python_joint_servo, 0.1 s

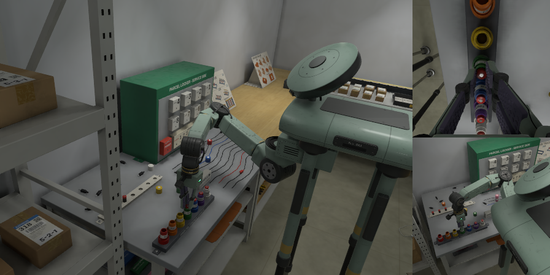R joints 21 106 -77 127 -69 90 18, 480 262 86, 0 0 -100, 100 0 0, 14. Torso joints 592. Base. Camera -9 1142 857, 40 -81 -43, -88 -48 8
arm.servo_j([0.366, 1.856, -1.350, 2.214, -1.211, 1.570, 0.309])
arm.gripper.move(0.014)
torso.move(0.592)
base.move(0.000, 0.000, 0.000)

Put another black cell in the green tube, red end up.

arm.servo_j([0.366, 1.856, -1.352, 2.214, -1.212, 1.569, 0.313])
arm.gripper.move(0.011)
